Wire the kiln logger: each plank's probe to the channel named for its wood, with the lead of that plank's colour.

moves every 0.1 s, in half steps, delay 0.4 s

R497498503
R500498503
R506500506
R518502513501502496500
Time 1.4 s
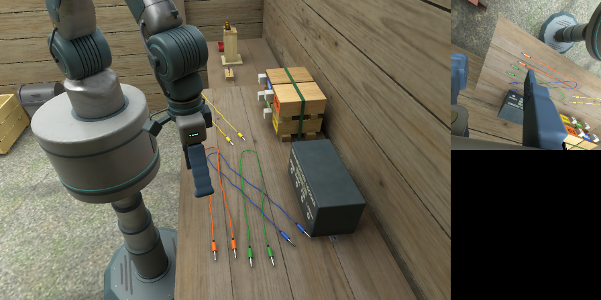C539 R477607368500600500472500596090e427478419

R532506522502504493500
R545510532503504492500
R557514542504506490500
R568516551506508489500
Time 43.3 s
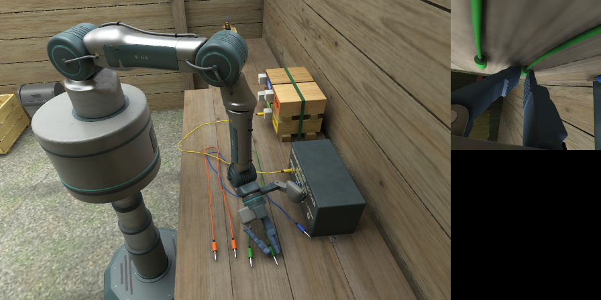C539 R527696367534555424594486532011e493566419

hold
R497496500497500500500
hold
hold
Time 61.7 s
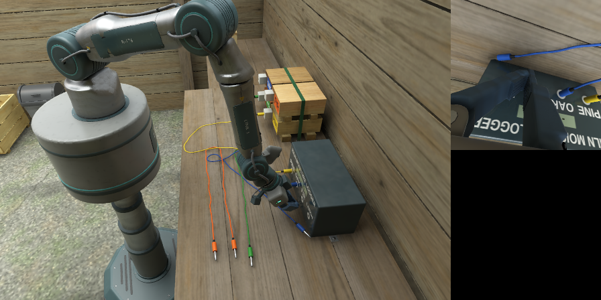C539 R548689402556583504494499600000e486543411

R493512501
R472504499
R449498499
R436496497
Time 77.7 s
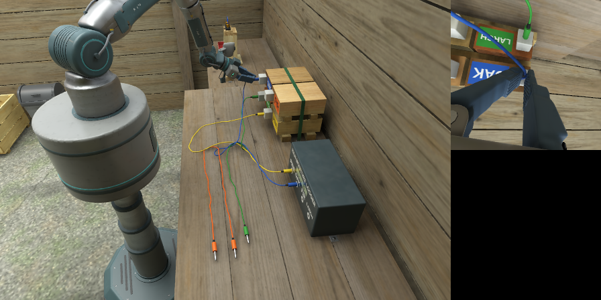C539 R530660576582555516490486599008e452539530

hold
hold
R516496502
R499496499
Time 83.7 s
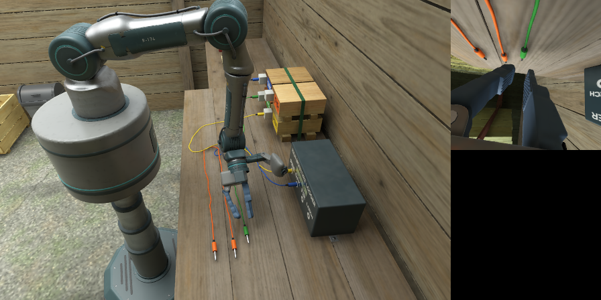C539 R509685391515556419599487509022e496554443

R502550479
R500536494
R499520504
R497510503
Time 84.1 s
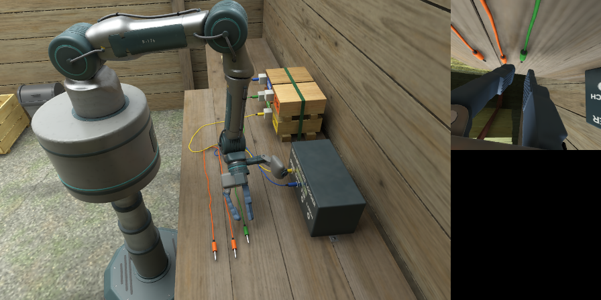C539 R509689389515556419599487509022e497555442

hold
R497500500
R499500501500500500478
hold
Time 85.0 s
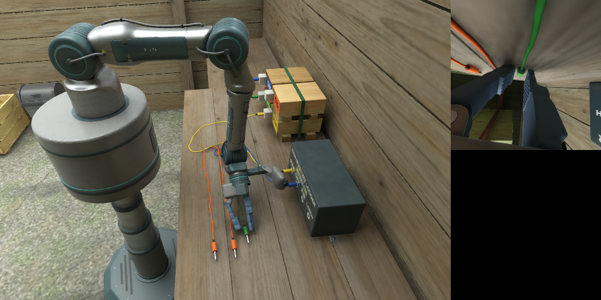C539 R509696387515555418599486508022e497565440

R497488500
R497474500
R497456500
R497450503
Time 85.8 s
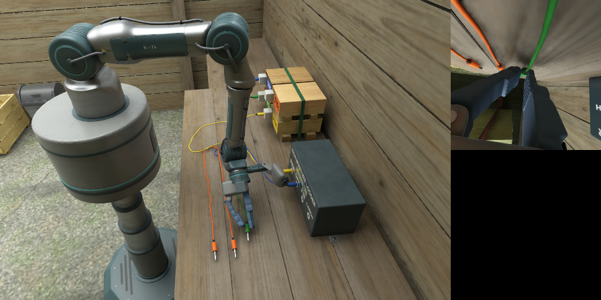C539 R509692387515556418599486509011e497560440

R508492500500484500500
R518486502500470500500
R521484502501464499500
R523484503500464500500
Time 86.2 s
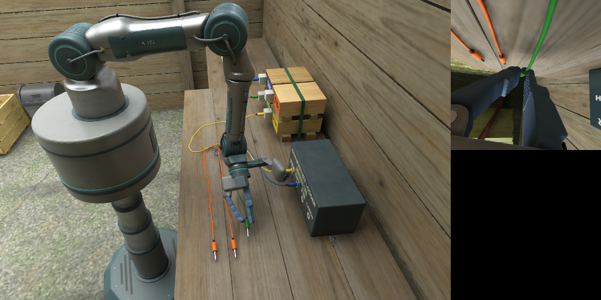C539 R509688387515556418599486508011e497556440

R524484505500464500500
R524484505499462499500
R523484503500462497500
R521486505501464499500
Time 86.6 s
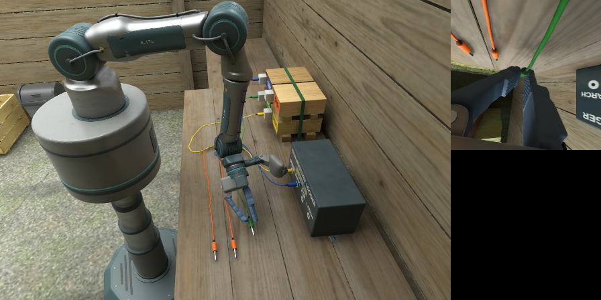C539 R512686387526556421597487522011e496555437

R521486505500464500500
R523484506500464500500
R521484505500464500500
R521484505501464499500
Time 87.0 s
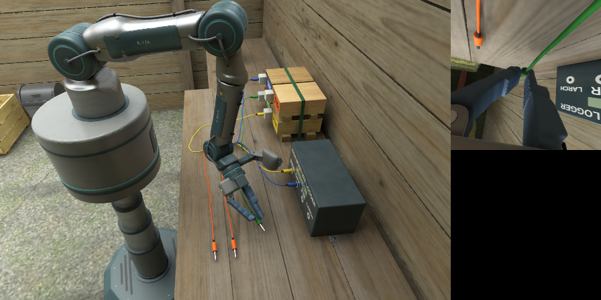C539 R518683388549555433585486551011e494552430

R521484505501462499500
R521484505500462500500
R520484506500464500500
R521484507500464500500
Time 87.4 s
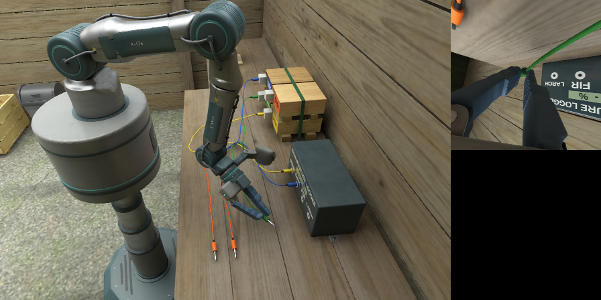C539 R523681389563556446571486569011e491550419

R521484507500462500500
R520484506500462500500
R518484505501464499500
R517484506501464499500
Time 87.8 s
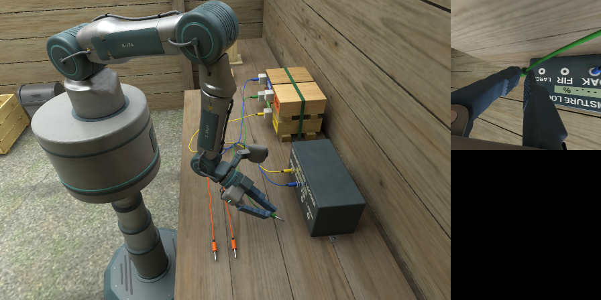C539 R528678390577556468547486587011e486547408

R517484506501462501500
R518484507501462501500
R518484507500464500500
R514486506500466500500
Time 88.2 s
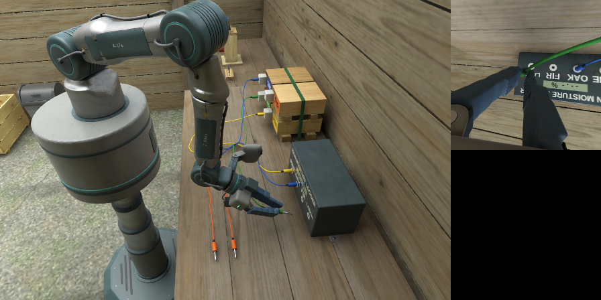C539 R533675392583555489522486597011e479544398

R507490504500478500500
R501494501
hold
hold
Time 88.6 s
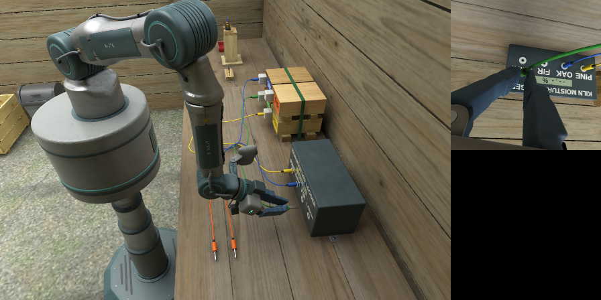C539 R537672393582555512495486599011e474542392

hold
R504524501
R513552502499500501500
R518566505
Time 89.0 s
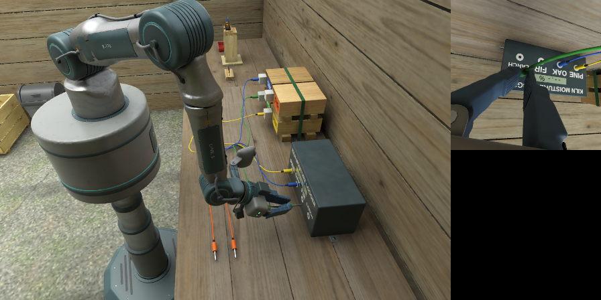C539 R539671393581555520485486598011e473541390

R518560505497500500500
R517536503
R518510502
R521496502
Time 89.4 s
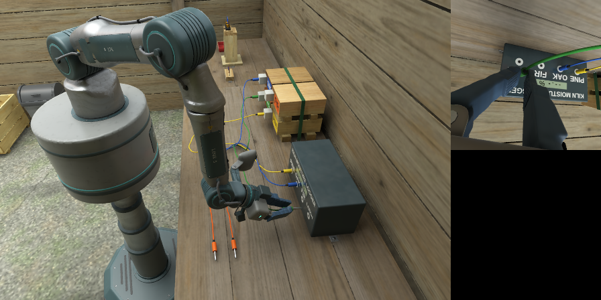C539 R540677394580556520485486598011e475547390

R524496502
R527496502
R525496503
R527496502
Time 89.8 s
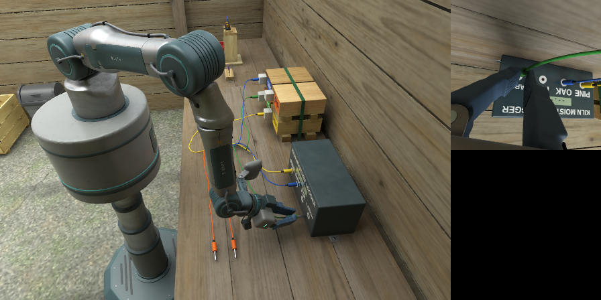C539 R545686394580556520485487598011e478556391

R528496503
R531496503
R535496502
R530498502
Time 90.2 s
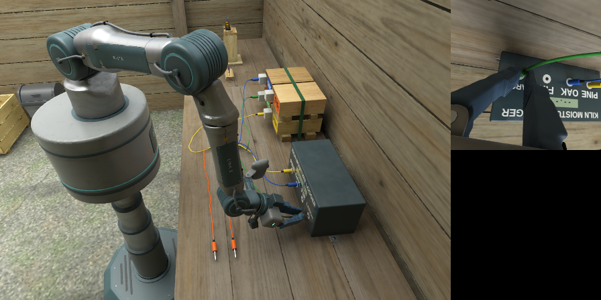C539 R549686394580556520485487598011e479556394

hold
hold
hold
R506496503
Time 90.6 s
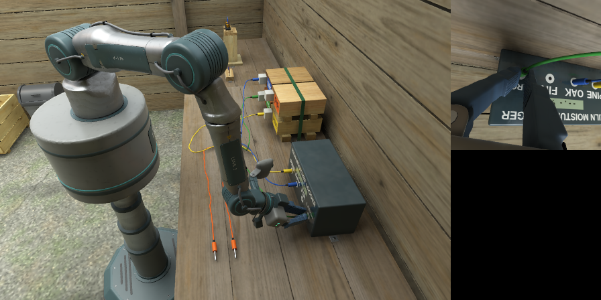C539 R553686394580557520486486598011e481557395

R497496503
R494496503
R496496504500498497510
R497496503
hold
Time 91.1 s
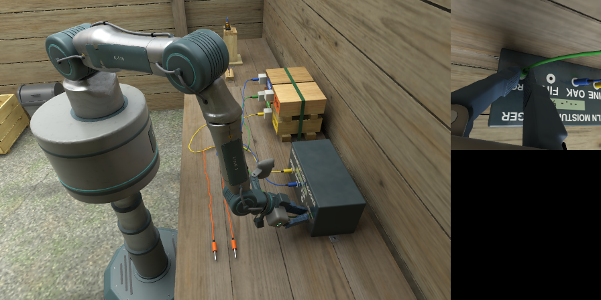C539 R553686394580557520486486598011e481557395

R500496503
hold
hold
hold
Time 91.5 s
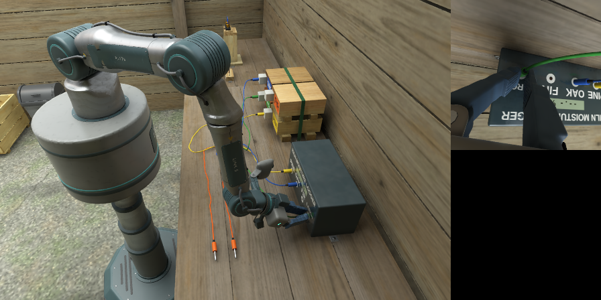C539 R553686394580556520485487598011e480557395

hold
hold
hold
hold
R494496500
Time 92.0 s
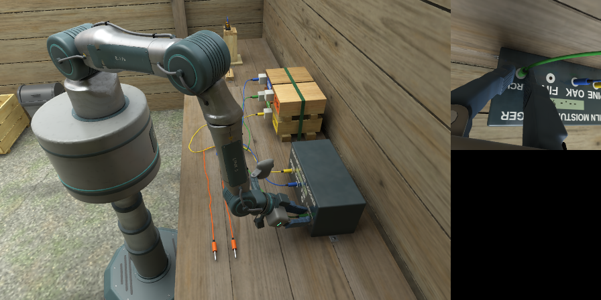C539 R554686395580556520485487598021e480557395

hold
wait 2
R476478501500502500500
R455462499500506500500
R448464498500518500500
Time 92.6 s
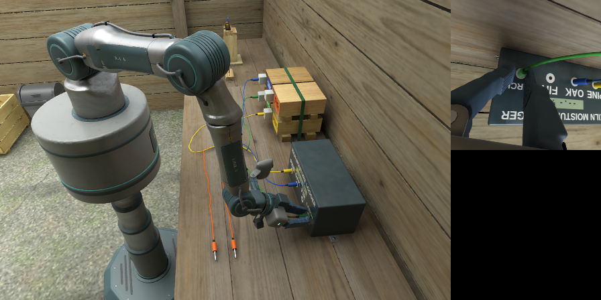C539 R553686395580556520485487598021e480557395

R451480495500530503500
R453494492500536503500
R452502491501536504500
R449504488501536507500
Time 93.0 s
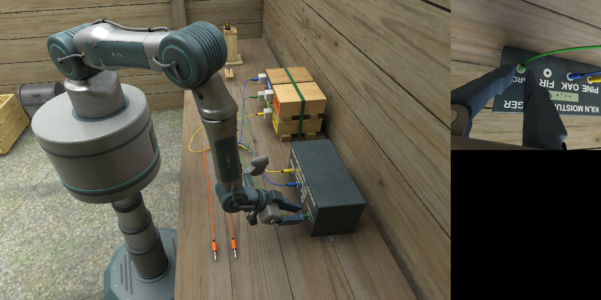C539 R547681394581556517488487598021e479552394

R449502488501536507500
R448502489501536507500
R448504489501538507500
R448504489501538507500
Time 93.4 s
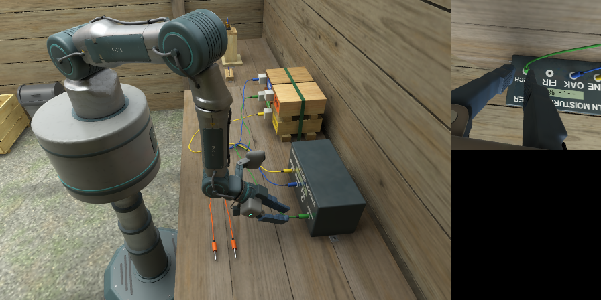C539 R537680392581559496515486598021e479548396

R449504491503536506500
R449502491503536503500
R448502489501538501500
R448504489499538501500
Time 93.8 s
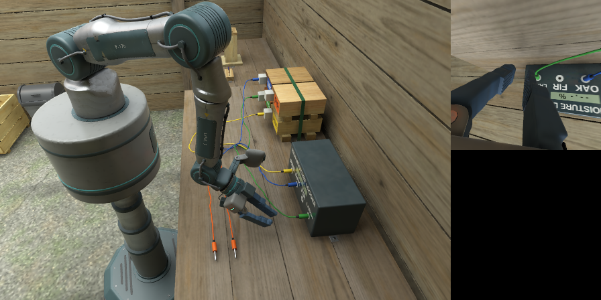C539 R527682389574563476541486590021e482546401

R448502489497538500500
R449502491497536497500
R449502491497536497500
R448502489494538497500
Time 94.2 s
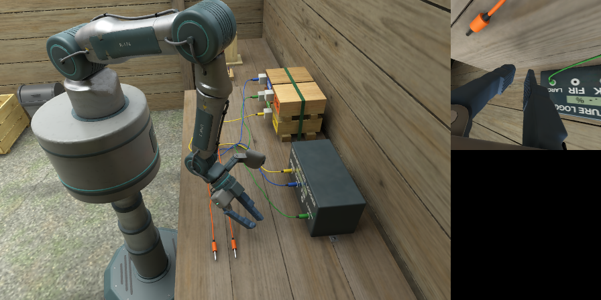C539 R516683386563565458564486575021e485546407

R449500491492538497500
R448502492492536497500
R449502491492536497500
R449500491492538497500
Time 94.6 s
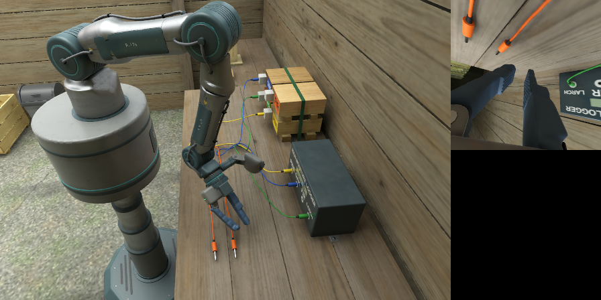C539 R505684383550564442582486555021e488549413

R448500492493538498500
R449502493494536500500
R452502493497534500500
R469500497499522499500
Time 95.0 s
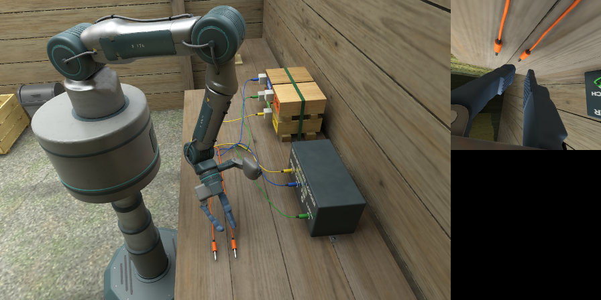C539 R494684381534559427594486532021e492553421

hold
hold
hold
hold
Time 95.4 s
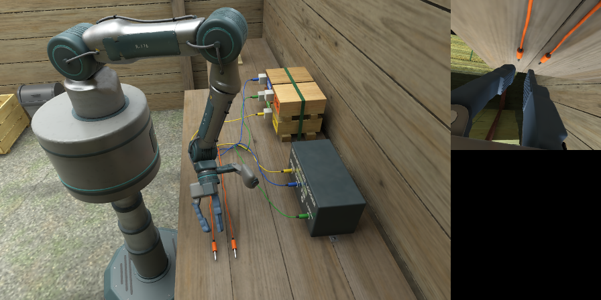C539 R484685379515557419599486508021e494555426

hold
R499498501
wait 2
R499522482499500501500
R499546467
R499548473
R497534491
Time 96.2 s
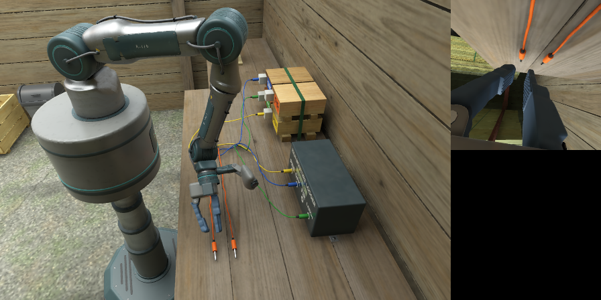C539 R484685379514557419599486507021e494556427

R497520503
R499512504
hold
R499500501
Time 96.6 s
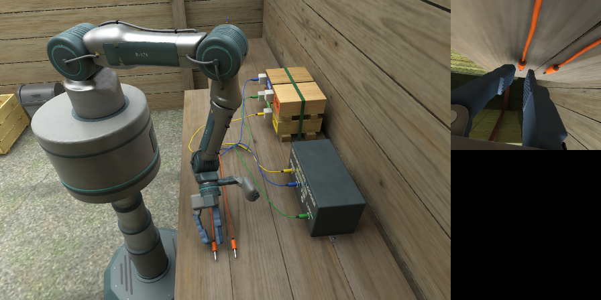C539 R484694374513556418599487506021e494563422

R499500501500500500479
hold
hold
hold
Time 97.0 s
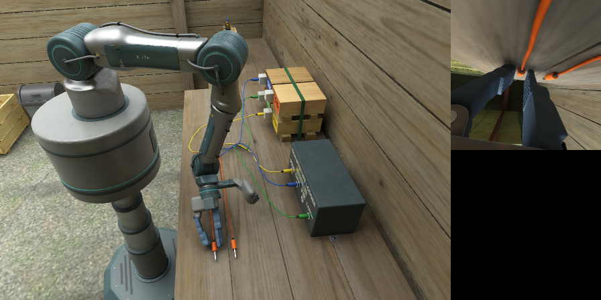C539 R484696374513556418599487507021e494567422

hold
hold
R499498501
R499488501
R499474501
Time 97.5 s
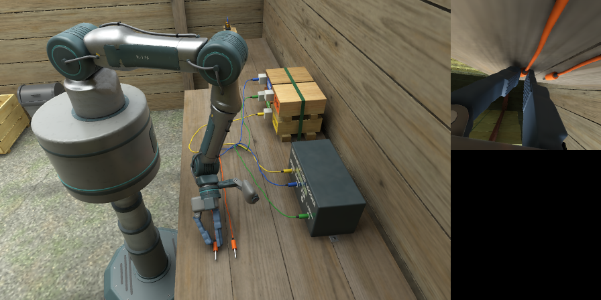C539 R484696374513556418599487507011e494567422

R497458500
R496450501
R496464501
hold
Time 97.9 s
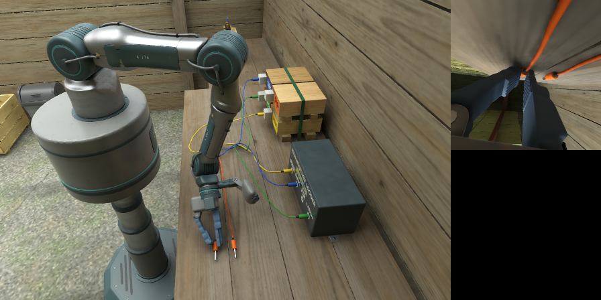C539 R484696374513556418599487507011e494566422

hold
hold
R518492510500484500500
R536486520500468500500
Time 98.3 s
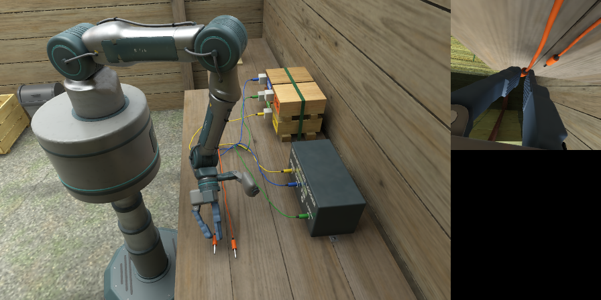C539 R484688374513556419599487507011e493558422

R542484526501462499500
R542484526501462499500
R542484526499464499500
R543484528499464499500
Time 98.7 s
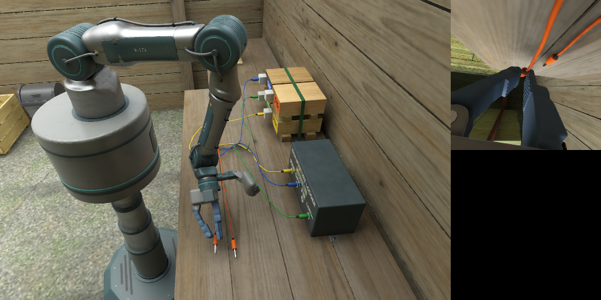C539 R486687375516556419599487511011e493558422

R542484529501462499500
R540484528501462499500
R539484526501462499500
R540484528500462500500
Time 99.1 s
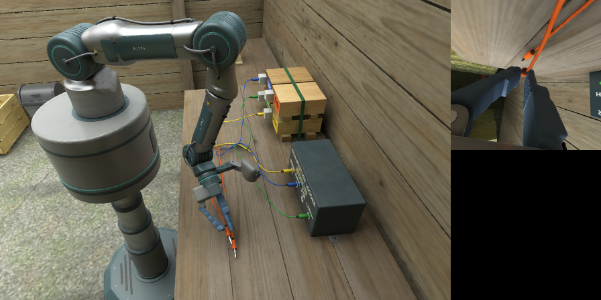C539 R495684380538556426592487537011e493556421

R540484528500464500500
R542484529501464499500
R542484529501462499500
R540484528500462500500
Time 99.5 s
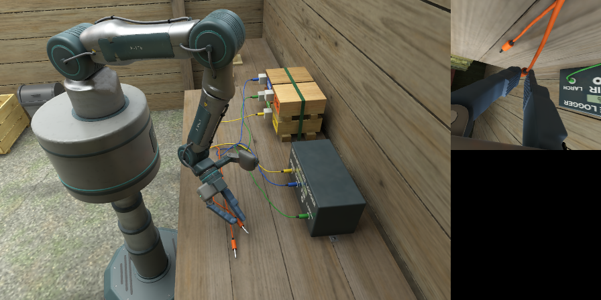C539 R505682387557556440578486561011e491554417

R539486529500462500500
R539486529501462499500
R539484529501462499500
R539482529500462500500
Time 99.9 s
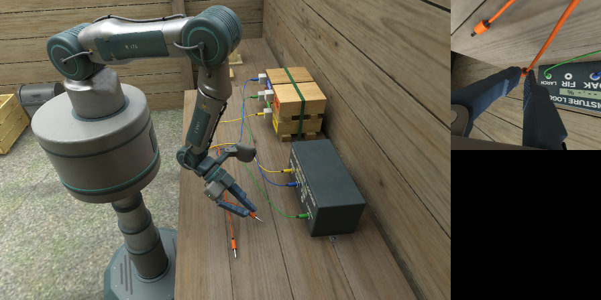C539 R514679393571556457559486580011e488550411

R538484530500462500500
R538484530503462500500
R536484529503462500500
R536484529500462500500
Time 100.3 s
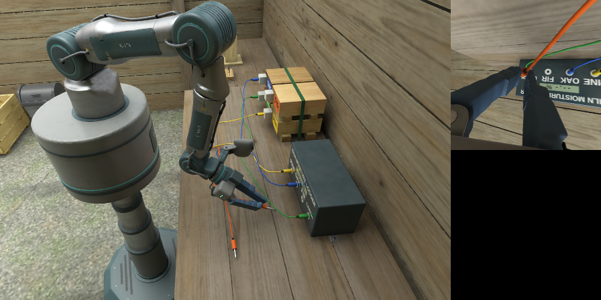C539 R523676399580556478535486593011e484546406

R536484529500464500500
R533484526500466500500
R518488516500478500500
hold
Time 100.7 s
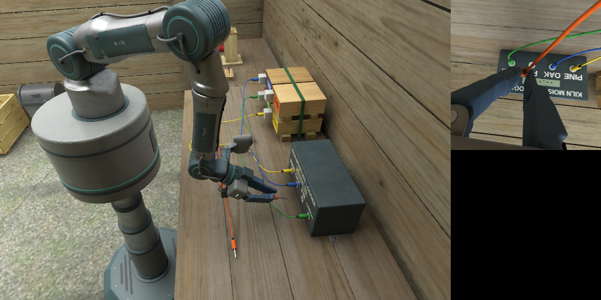C539 R531673405583556502508486599011e481542402

hold
hold
R506526503
R511556503
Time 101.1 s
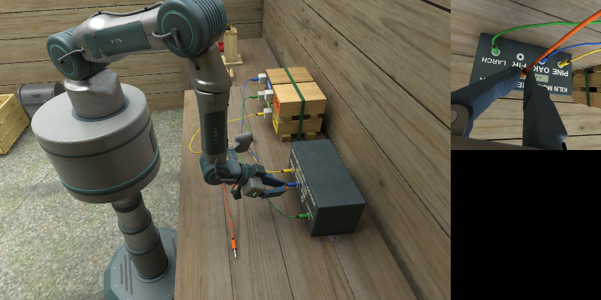C539 R538671410580556520485486598011e479540400

R516570502499500499500
R516562502
R516536502
R517508503
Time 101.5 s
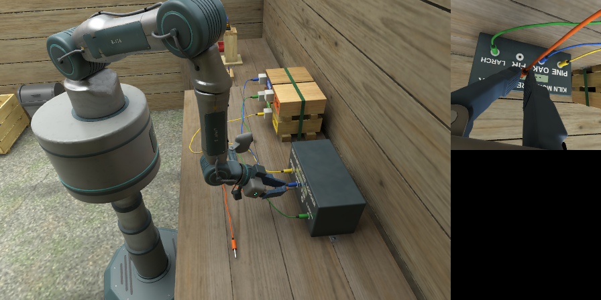C539 R538673411580556521485486598011e480542400

R521496502
R525496503
R527496502
R525496503
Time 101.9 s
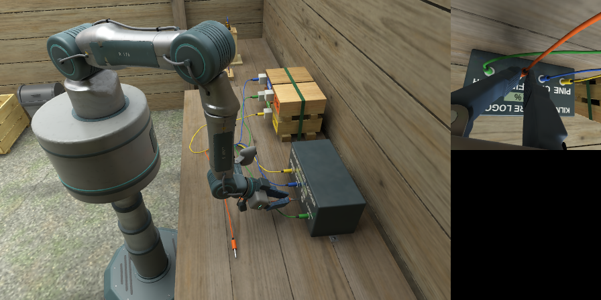C539 R543686411581555521484486598011e484555401

R527496502
R527496502
R531498503
R527498502
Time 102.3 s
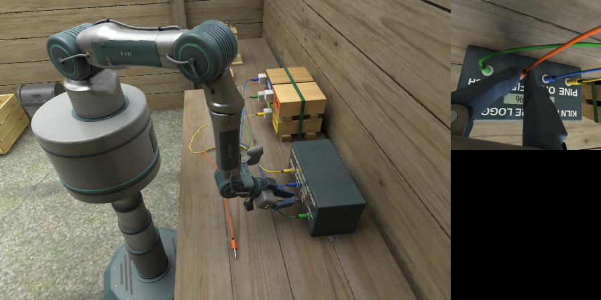C539 R548686411580556520485486598011e485555403

hold
R517498503500498497500
hold
hold
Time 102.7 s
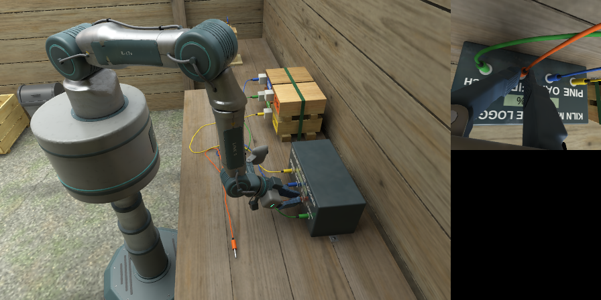C539 R551686411580557520485486598011e486555405

R507498502
R499498501
R496498501
R497498503500500497511
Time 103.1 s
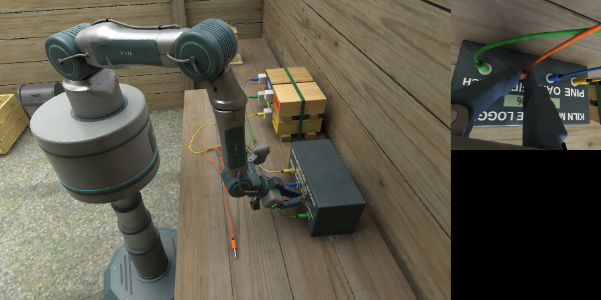C539 R552686411579557521484486598011e486555405

hold
R500498503
hold
hold
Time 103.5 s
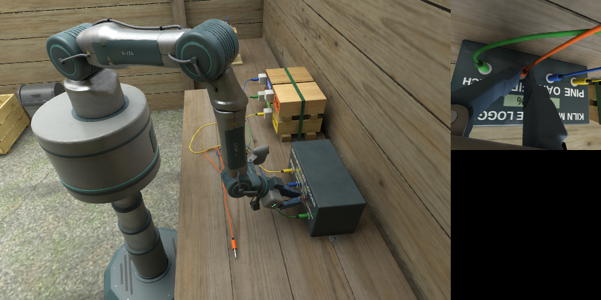C539 R552686411580557521484486598011e486555405

hold
hold
hold
hold
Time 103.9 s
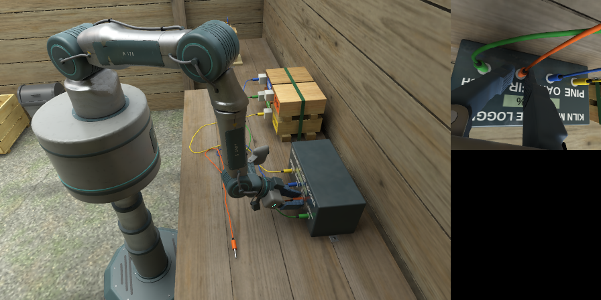C539 R552686412580556521484486598022e486556405

R476478498500502500500
R458462496500506500500
R453464492500518500500
R459480487500530500500
R465494481500536500500
R465500478499538499500
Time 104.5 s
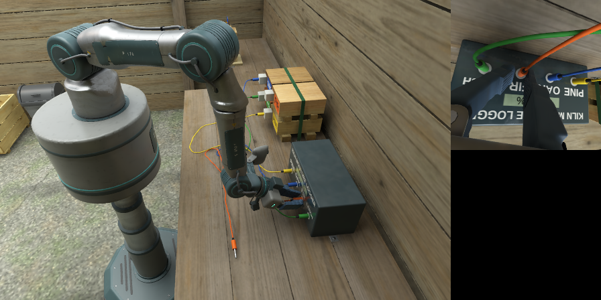C539 R551685411580556521485486598022e485554404

R462502475499538499500
R462500475500536500500
R462502475500536500500
R462502475499538501500
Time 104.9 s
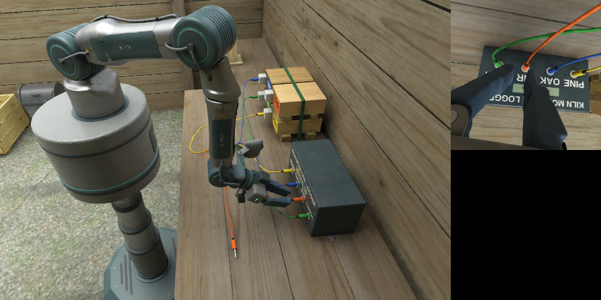C539 R542680408583556505504486599022e485549406

R461502477499538501500
R464502477499538499500
R461502477499538499500
R461502477500538500500
